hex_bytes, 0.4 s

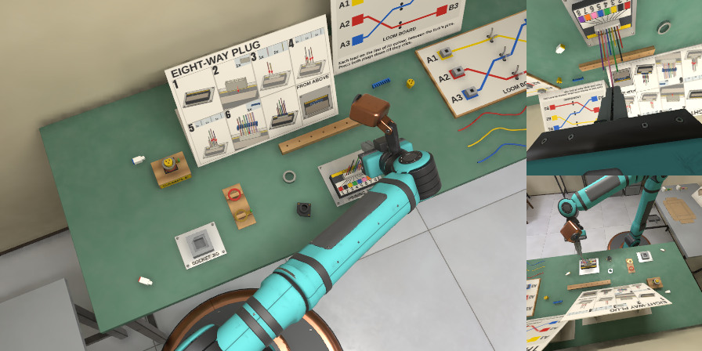R 249 1200 555, -27 73 63, -92 0 -39, 1. Camera 1392, 0 93 37, 100 0 0

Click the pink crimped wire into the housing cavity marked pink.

848807855800800800FFF
